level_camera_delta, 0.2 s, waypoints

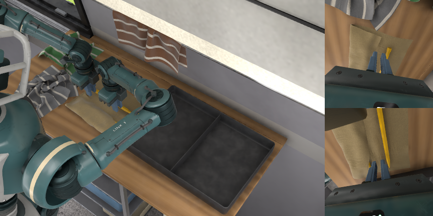R -160 1235 1013, 3 100 5, 61 -6 79, 12. L -262 1235 1087, 4 100 5, 60 -6 79, 12. Base. Camera 1290, 0 78 63, 100 0 0

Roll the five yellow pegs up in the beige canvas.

R482501481497500502500 L486501480498500502500 B500500500
